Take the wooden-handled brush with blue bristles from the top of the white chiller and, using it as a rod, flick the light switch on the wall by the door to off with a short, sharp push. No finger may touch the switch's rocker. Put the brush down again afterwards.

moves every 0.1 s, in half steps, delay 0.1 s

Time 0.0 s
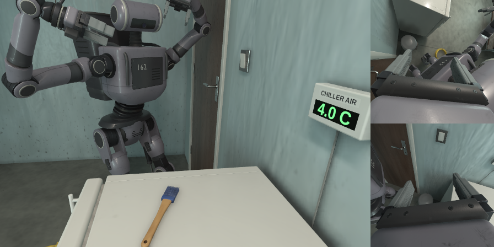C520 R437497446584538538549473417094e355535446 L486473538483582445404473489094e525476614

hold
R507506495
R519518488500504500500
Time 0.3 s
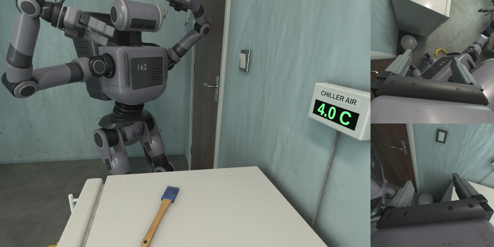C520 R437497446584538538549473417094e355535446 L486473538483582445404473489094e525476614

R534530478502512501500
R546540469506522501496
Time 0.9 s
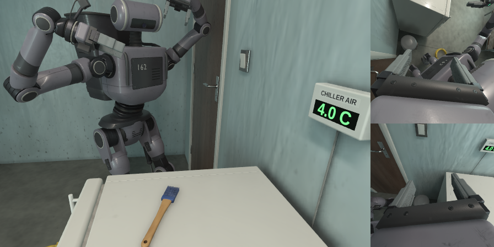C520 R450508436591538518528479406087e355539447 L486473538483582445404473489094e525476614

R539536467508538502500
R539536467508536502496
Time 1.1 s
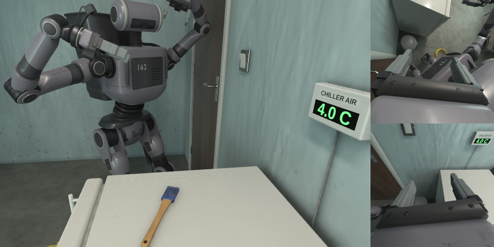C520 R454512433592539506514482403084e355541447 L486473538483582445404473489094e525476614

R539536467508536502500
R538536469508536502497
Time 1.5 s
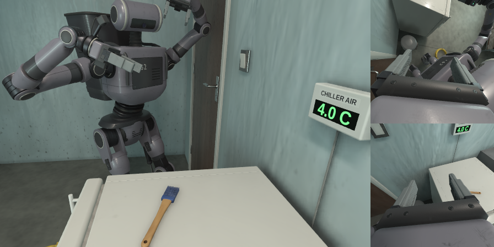C520 R463520426590541484488488401077e354538447 L486473538483582445404473489094e525476614

R537536468508536502500
R537536468510536503497
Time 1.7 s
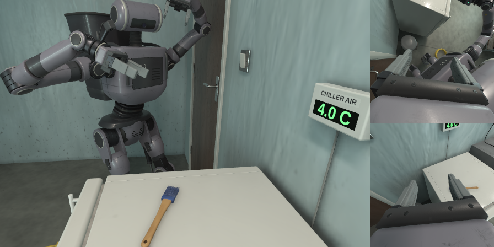C520 R467524423587542473475490404074e354533446 L486473538483582445404473489094e525476614

R535536467510538503500
R535536467508538502496e541402489
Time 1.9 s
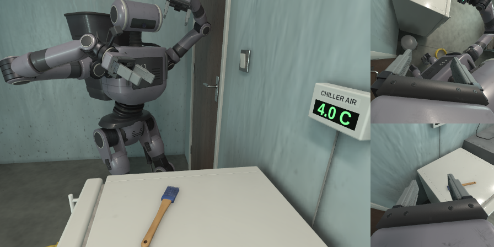C520 R471528419582544463462493408071e355524445 L486473538483582445404473489094e525476614

R535538467508538502500e555410488
R534538469508538502497
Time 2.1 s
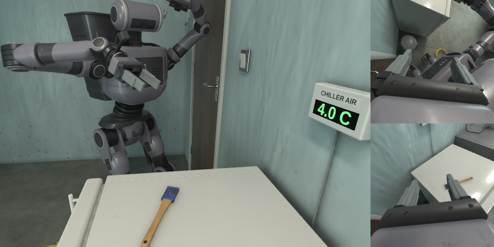C520 R474532416576546454450495413067e359513444 L486473538483582445404473489094e525476614

R533538471508538502500
R531538470509536501500
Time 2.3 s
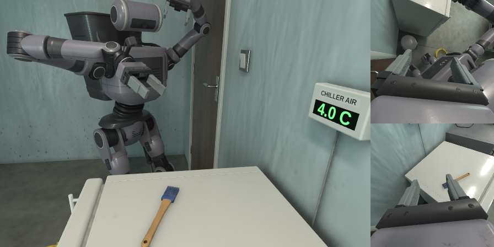C520 R478537413568549445439497421064e367504443 L486473538483582445404473489094e525476614

R529540470509536501500
R526542471509536501500
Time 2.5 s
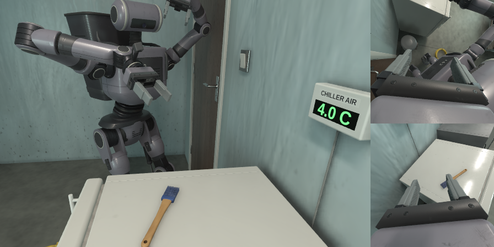C520 R481541409560551438429499430064e376498442 L486473538483582445404473489094e525476614

R525544473508536502500
R525544473508538502500
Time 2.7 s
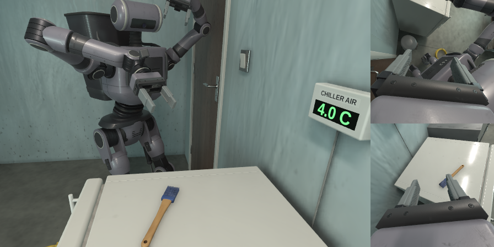C520 R484545406551553432420500440064e385495441 L486473538483582445404473489094e525476614

R523546472508538502500
R520546472508536502500
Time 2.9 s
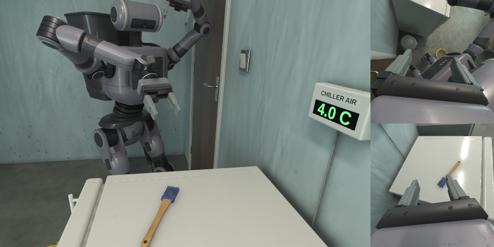C520 R487550403540556427412501452064e395494441 L486473538483582445404473489094e525476614

R516548472510536503500
R513548473510536503500
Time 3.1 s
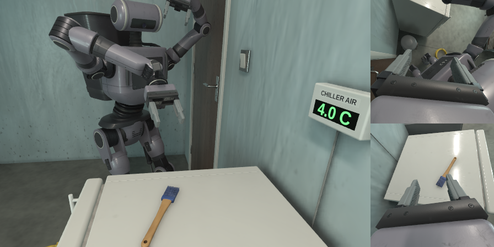C520 R489555400529558424406501465064e404494441 L486473538483582445404473489094e525476614

R513550473508536502500
R510552471508536502500e562546501
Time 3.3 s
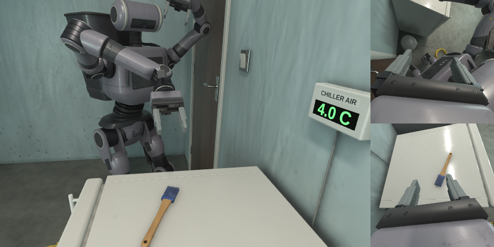C520 R490561397518561423402501478064e413496442 L486473538483582445404473489094e525476614

R505540480506526501500e533548494
hold
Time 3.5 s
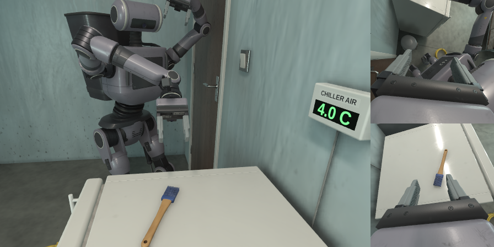C520 R491566394507563423400501491064e420500442 L486473538483582445404473489094e525476614

R498500499
hold
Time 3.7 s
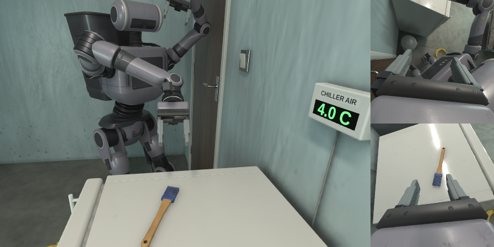C520 R491567393506564423400501493064e422504441 L486473538483582445404473489094e525476614

hold
hold
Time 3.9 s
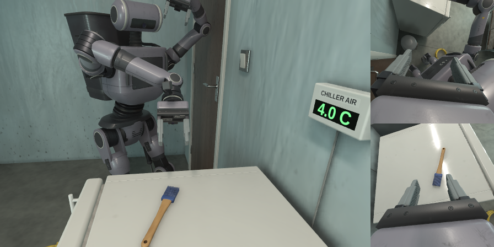C520 R491567393506564423400501493064e422504441 L486473538483582445404473489094e525476614

hold
hold
R496498495501502498500
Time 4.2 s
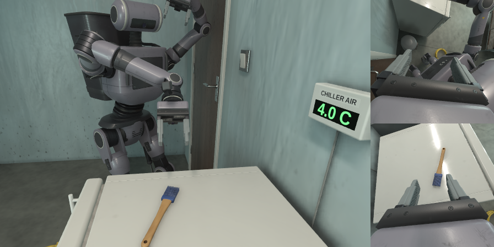C520 R491567393506564423400501493064e422504441 L486473538483582445404473489094e525476614

R490496490
R481492485502504497500e483490497
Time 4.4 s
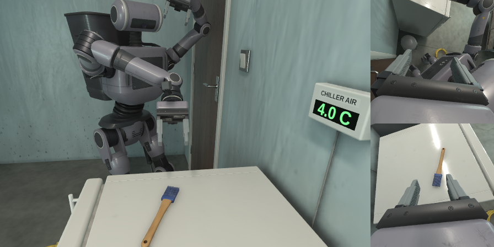C520 R490567393506564423400501493064e421504441 L486473538483582445404473489094e525476614

R472490480504506493500e476484498
R464486475507508492500e470482496
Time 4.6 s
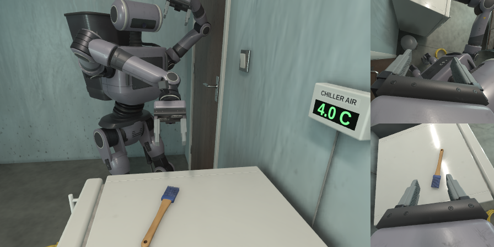C520 R488566391506564424400503495064e420503441 L486473538483582445404473489094e525476614

R459486472508510491500e464484495
R452486468507512488500e456482496
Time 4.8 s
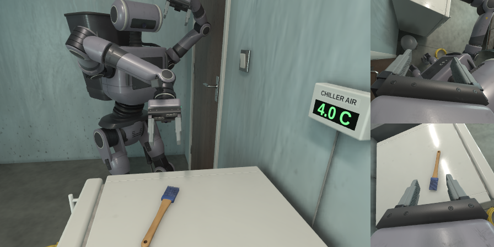C520 R484564388505566425400506498064e416501441 L486473538483582445404473489094e525476614

R443488467511512485500e449480496
R436486468513514482500e439480497
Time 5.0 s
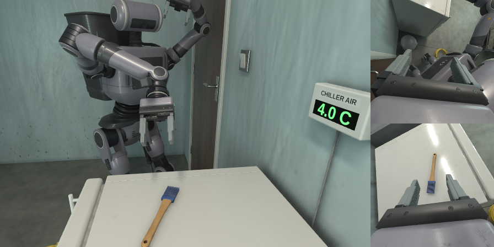C520 R479563384505568427401511503064e412499440 L486473538483582445404473489094e525476614

R432488470515516478500e436482500
R428494473517518475500e430486501
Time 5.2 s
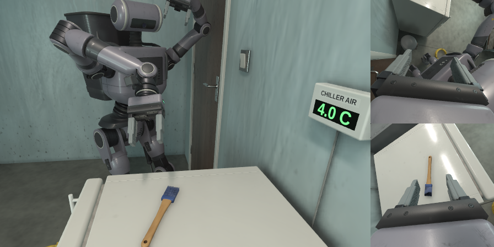C520 R471562381507571430402518509064e405497440 L486473538483582445404473489094e525476614

R428498477519518471500e426492501
R428504484521520468500e422498504
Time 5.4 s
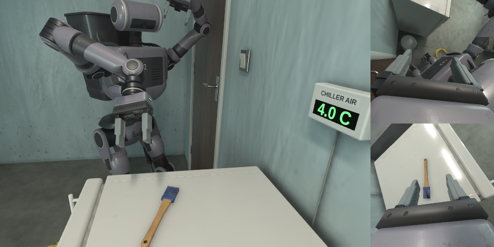C520 R463561378509575435405527517064e398495440 L486473538483582445404473489094e525476614

R432512491524520463500e420504507
R438518499526520459500e417516508
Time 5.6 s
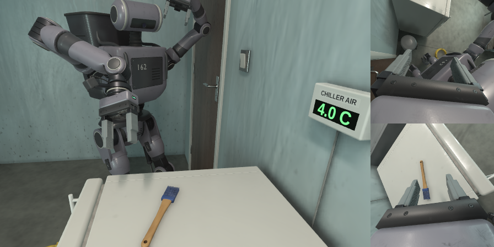C520 R456562377514579440411537527064e389495440 L486473538483582445404473489094e525476614

R449524508528522456500e418524511
R462530518531522451500e422534511
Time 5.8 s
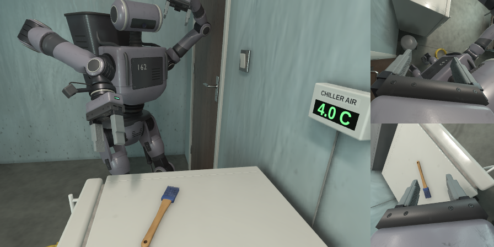C520 R450564377523581447420547538064e380496441 L486473538483582445404473489094e525476614

R478532527534520445500e424544512
R496532535536518442500e431554511
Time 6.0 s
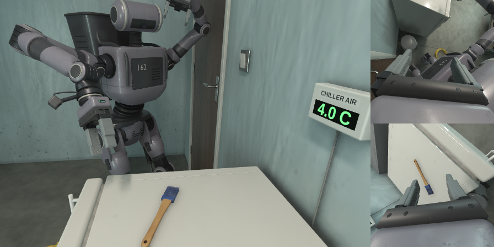C520 R446567380535582454434556550064e371500442 L486473538483582445404473489094e525476614

R516530544537518440500e441564510
R537526551538516439500e452576507
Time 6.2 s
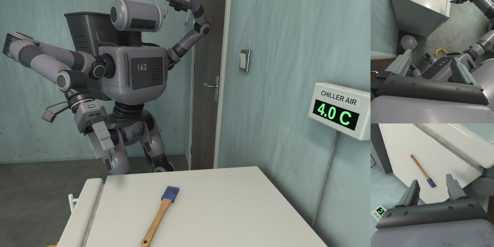C520 R446571384550578462451562562064e364506444 L486473538483582445404473489094e525476614

R556520560540514435500
R571512566542512434500
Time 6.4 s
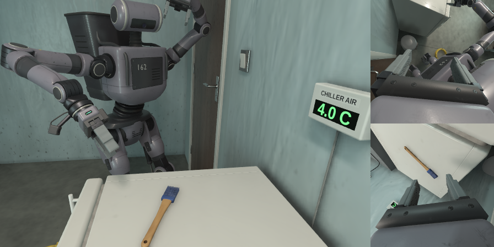C520 R451573390565569469470561573064e358514445 L486473538483582445404473489094e525476614

R584500571543510437500
R591496575540504447500e508592498
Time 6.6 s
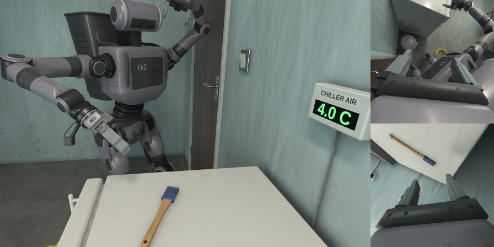C520 R460574397579556476488554583064e355522445 L486473538483582445404473489094e525476614

R590500579528490463500e527588493
R588512583507474483500e540580491
